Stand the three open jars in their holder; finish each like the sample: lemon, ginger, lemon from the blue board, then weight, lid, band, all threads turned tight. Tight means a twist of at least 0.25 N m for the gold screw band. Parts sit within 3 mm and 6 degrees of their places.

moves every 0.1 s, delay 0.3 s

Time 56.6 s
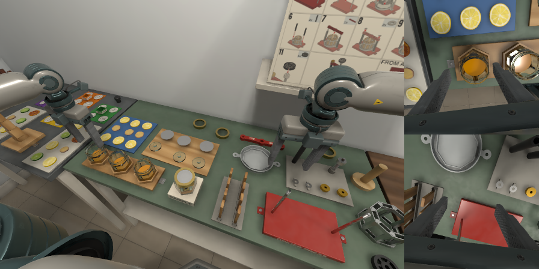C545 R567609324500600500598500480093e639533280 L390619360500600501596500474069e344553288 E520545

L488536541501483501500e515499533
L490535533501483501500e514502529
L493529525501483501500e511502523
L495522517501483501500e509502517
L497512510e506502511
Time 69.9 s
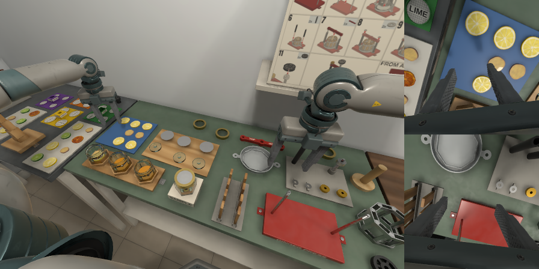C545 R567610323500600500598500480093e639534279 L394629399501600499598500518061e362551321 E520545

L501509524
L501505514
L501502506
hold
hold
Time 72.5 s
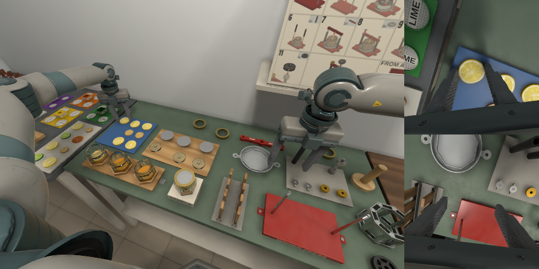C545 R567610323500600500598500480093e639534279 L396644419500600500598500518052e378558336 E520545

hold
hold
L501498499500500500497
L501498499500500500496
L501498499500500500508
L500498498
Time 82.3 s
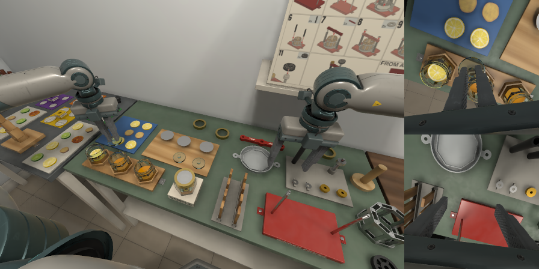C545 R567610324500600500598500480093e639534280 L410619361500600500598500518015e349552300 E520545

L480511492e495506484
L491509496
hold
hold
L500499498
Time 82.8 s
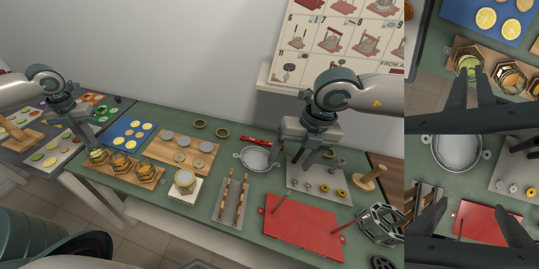C545 R567609324500600500598500480093e639534280 L393621355500600500598500518015e343554286 E520545

hold
hold
L501500499
L501502499
L500504499
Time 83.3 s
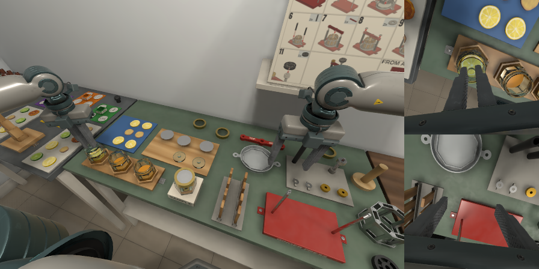C545 R567609324500600500598500480093e639534280 L391621355500600500598500518015e343554285 E520545

L500505499
L500505499
L501505499
L501505499
L501505499
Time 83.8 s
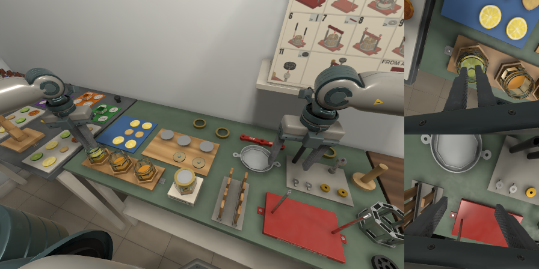C545 R567609324500600500598500480093e639534280 L391623355500600500598500518015e343554285 E520545

L501505498
L501505498
L500505498
L500505499
L500505499
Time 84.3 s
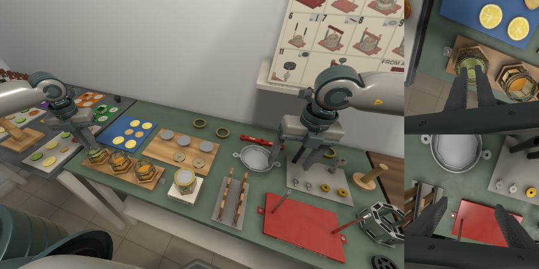C545 R567609324500600500598500480093e639534280 L391626355500600500598500518015e343554285 E520545

L501505499
L501504499
hold
L500500499500500500512
hold
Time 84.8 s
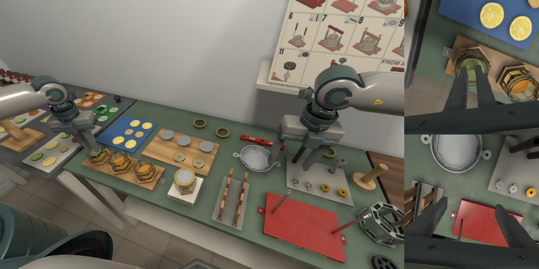C545 R567609324500600500598500480093e639534280 L391629355500600500598500518015e343554285 E520545

hold
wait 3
L501489499
L504479500
L518474507501497500500
L534476515501495500540
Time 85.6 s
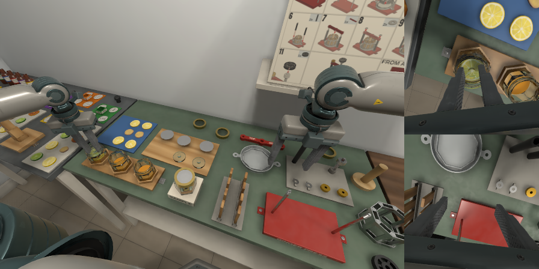C545 R567609324500600500598500480093e639534280 L391629355500600500598500518027e343554285 E520545

L548483523500492500540
L556491527500492500540e525490557
Re500498501 L559498529500491500513e529488560
L561502528500492500500e533488559
L560505528500491500500e536491558
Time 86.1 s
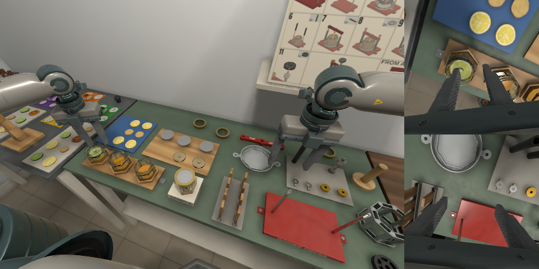C545 R567609324500600500598500480093e639534280 L400621359500600501597500522059e346553293 E520545

L560506529500492500500e540493557
L560509529501492500500e542494554
L560510529501492499500
L559512528501491499500
L557513526501491499500
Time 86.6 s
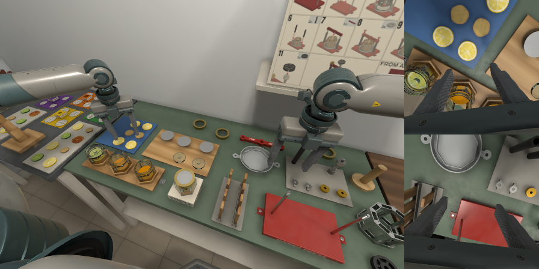C545 R567610324500600500598500480093e639534280 L424623371499600500594501534072e359550317 E520545

L552513524501491500500
L545512520501492500500
L535511516501492500500
L525509510500492500500
L514506506
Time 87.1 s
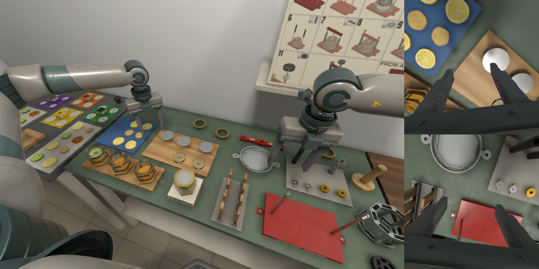C545 R567610323500600500598500480093e639534279 L447629383500600500589500546072e377550336 E520545

L507502502501497499500
hold
hold
L500499499500500500500
hold
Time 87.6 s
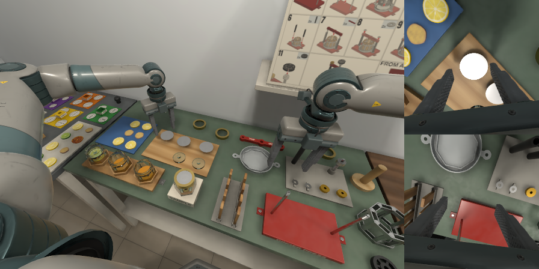C545 R567610323500600500598500480093e639534279 L457633388500600500584501554072e386551342 E520545

hold
hold
L502504499
L504510499e507502504
L504516499
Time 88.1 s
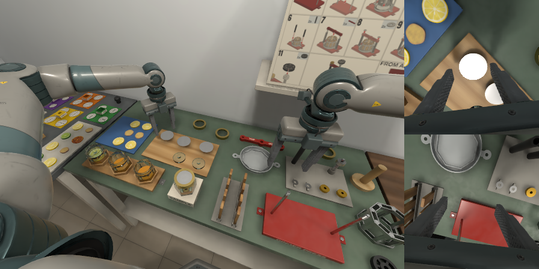C545 R567610323500600500598500480093e639534279 L457633388500600500584500554072e386551342 E520545

L503518499
L502516499
L501512499
L500508498
hold
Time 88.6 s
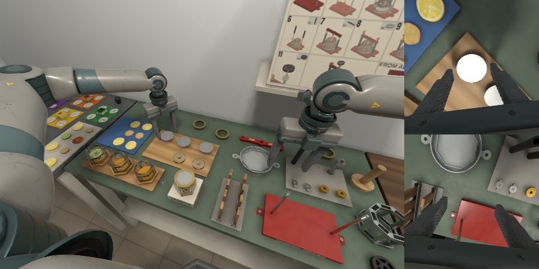C545 R567611323500600500598500480093e639535280 L458638388500600500584500554072e387553343 E520545

hold
hold
L500499499500500500486
hold
hold
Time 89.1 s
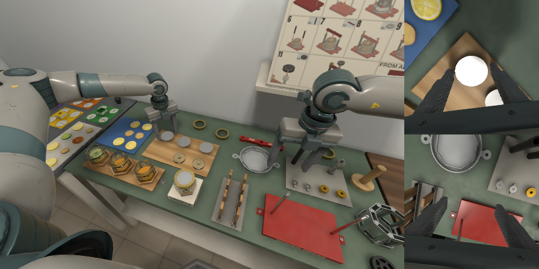C545 R567611323500600500598500480093e639535279 L458642388500600500584500554072e387555343 E520545

hold
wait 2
L496491497500496500500
L490483494500493500500
L476476487501487500500
L462474479500483500500
